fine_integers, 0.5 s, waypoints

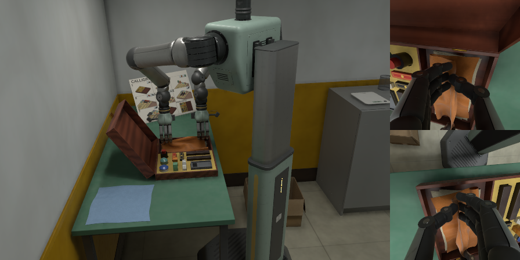R 336 -40 69, -14 13 -98, -72 66 19, 0, tips 0 -3 143, 23 11 147, 0 10 149, -23 11 147. L 465 109 67, -14 13 -98, 72 -67 -19, 0, tips 0 -3 141, 23 -14 147, 0 -17 148, -23 -15 147. Base. Camera -762 1130 858, 64 -64 -42, -72 -69 -4
33648,-3986,6877,12316,-27962,-2703,0,0,-288,14341,2303,1129,14658,0,1010,14921,-2303,1123,14665,46532,10918,6699,-27177,-11883,1202,0,0,-335,14063,2303,-1409,14677,0,-1681,14825,-2303,-1474,14657,0,0,0

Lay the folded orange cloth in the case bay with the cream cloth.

35441,-5497,5245,12243,-27762,-3342,0,0,1416,13299,2303,1129,14609,0,-943,14117,-2303,1093,14618,48099,9574,5104,-26703,-11693,1520,0,0,-1395,13333,2303,-1384,14660,0,66,14171,-2303,-1429,14644,-6,2,2
